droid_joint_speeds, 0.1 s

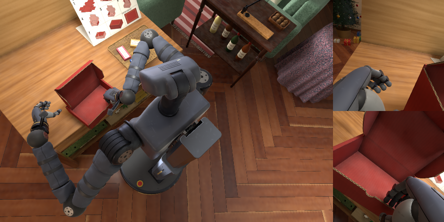R joints 87 2 -108 125 43 -93 116, 346 76 851, 0 0 -100, 98 20 0, 20, tips 15 30 125, 21 65 125, 4 64 126, -12 64 122, -28 67 109. L joints -17 50 24 124 71 -56 48, 465 322 930, 24 -70 -67, -94 -33 0, 50, tips 15 -15 124, 21 -80 126, 4 -79 125, -12 -80 122, -28 -81 109. Torso joints 645. Base. Camera -91 286 1917, 18 -36 -91, -66 -73 16

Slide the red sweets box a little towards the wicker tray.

[-0.02, 0.01, -0.03, -0.03, -0.04, 0.04, -0.01, 0.89, 0.000, 0.012, 0.000, 0.000, -0.026, 0.000, 0.000, -0.017, 0.001, 0.000, -0.015, 0.001, 0.000, -0.023, 0.000, 0.01, 0.00, -0.01, -0.01, 0.00, 0.00, 0.00, 0.48, 0.000, 0.000, 0.000, 0.000, 0.000, 0.000, 0.000, 0.000, 0.000, 0.000, 0.000, 0.000, 0.000, 0.000, 0.000, 0.000, 0.000, 0.000, 0.00]
